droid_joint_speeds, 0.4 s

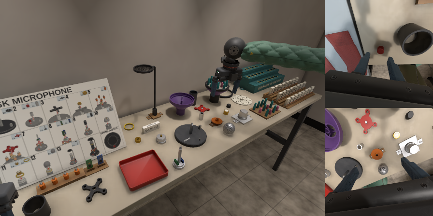R joints 113 50 -104 102 -75 90 -130, 776 -276 174, 1 0 -100, 0 -100 0, 110. L joints 128 98 -120 127 96 -110 30, 452 569 61, -21 1 -98, -3 -100 0, 45. Torso joints 460. Camera 104 273 587, 80 -28 -54, -31 -95 4

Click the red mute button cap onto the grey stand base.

[0.01, 0.00, 0.00, -0.01, 0.01, 0.01, 0.00, 0.00, -0.21, -0.01, 0.16, 0.03, -0.02, 0.06, -0.04, 0.59, -0.008]
